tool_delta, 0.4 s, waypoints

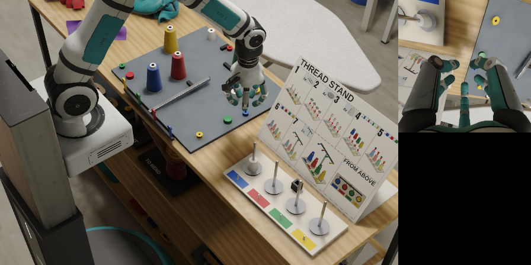R 134 1263 1285, 0 100 -1, 8 1 100, 43, tips 0 -30 147, 28 -9 147, 17 24 147, -17 24 147, -29 -9 147. Base. Camera 2259, 0 74 67, 100 0 0

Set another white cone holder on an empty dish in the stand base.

R533647574499500485501t500500500i500500500m500500500r500500500l500500500 B500500500
